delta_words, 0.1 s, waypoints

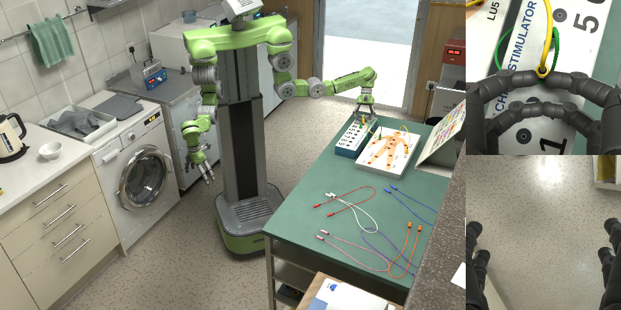R -267 1199 1563, 3 100 3, 70 0 -71, 126, tips 18 -74 147, 18 74 147, -18 74 147, -18 -74 147. L 612 1240 1996, -15 87 -47, -95 0 31, 6, tips 18 9 131, 18 -13 131, -18 -6 130, -18 6 130. Base. Camera 2111, -5 57 82, 100 9 0

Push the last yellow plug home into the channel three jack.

R down 1 near 1 ccw 1t500500500i500500500m500500500r500500500 L down 8 away 2 tipaway 6 tipright 2 close 6t500487491i500520487m500517488r500483488 B500500500
